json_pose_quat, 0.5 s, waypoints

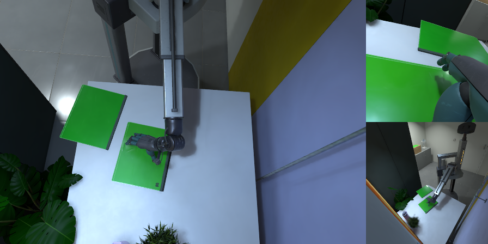R 453 -515 775, 6 -31 -95, -97 -25 2, 93, tips 15 -37 105, 21 130 99, 3 132 103, -12 132 100, -32 124 76. Camera 736 -682 2030, -20 31 -93, 68 72 9
{"arm": {"position": [0.453, -0.515, 0.775], "rotation": [0.107, 0.780, -0.604, 0.122], "gripper": 0.093, "thumb": [0.015, -0.037, 0.105], "index": [0.021, 0.130, 0.099], "middle": [0.003, 0.132, 0.103], "ring": [-0.012, 0.132, 0.100], "little": [-0.032, 0.124, 0.076]}}

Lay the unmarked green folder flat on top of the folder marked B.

{"arm": {"position": [0.410, -0.564, 0.799], "rotation": [0.019, 0.776, -0.624, 0.084], "thumb": [0.015, -0.028, 0.113], "index": [0.021, 0.119, 0.109], "middle": [0.004, 0.121, 0.113], "ring": [-0.012, 0.121, 0.109], "little": [-0.029, 0.116, 0.086]}}
